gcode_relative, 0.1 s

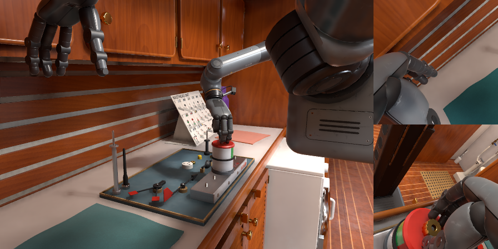R 386 -204 165, 1 -1 -100, -66 75 -1, 24, tips 17 27 123, 25 68 125, 6 67 124, -13 40 59. L 429 334 397, 0 0 -100, -100 0 0, 96, tips 17 13 122, 29 -106 123, 6 -107 125, -18 -107 121. Base. Camera 48 630 390, 49 -85 -20, -87 -50 -1

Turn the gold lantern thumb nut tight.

T1 G91 G1 X0.0 Y0.0 Z0.0 A-0.1 B0.0 C12.7 S23.8
